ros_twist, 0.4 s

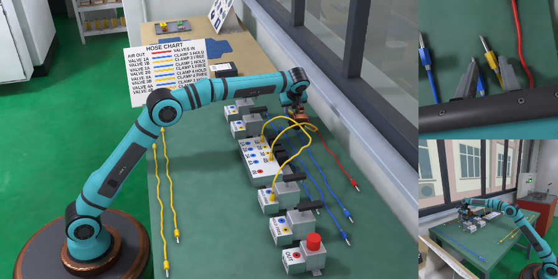R 780 674 28, -16 43 -89, 88 47 7, 33. Base. Camera 1058 -992 1001, -32 77 -55, 94 34 -7

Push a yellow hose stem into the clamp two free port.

twist: {linear: {x: -0.001, y: 0.001, z: 0.075}, angular: {x: 0.00, y: 0.00, z: 0.00}}
gripper: {position: 0.035}
cmd_vel: {linear: {x: 0.000, y: 0.000}, angular: {z: 0.000}}
